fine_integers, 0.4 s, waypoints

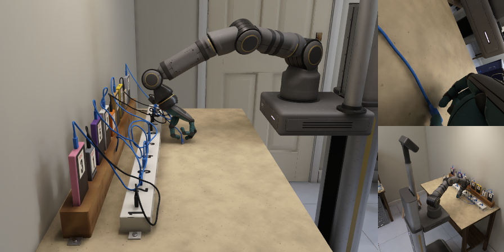R 481 171 829, 5 27 -96, -99 -14 -9, 6, tips 15 26 90, 15 54 92, 6 36 62. Base. Camera 496 1228 1243, -3 -94 -33, -100 3 1
48111,17124,82909,-22001,18768,2055,648,1460,2572,9034,1460,5354,9186,554,3606,6234,0,0,0

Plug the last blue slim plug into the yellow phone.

46807,17042,83156,-22015,18763,2067,715,1467,2509,9039,1427,5405,9180,552,3608,6246,-1,-4,1
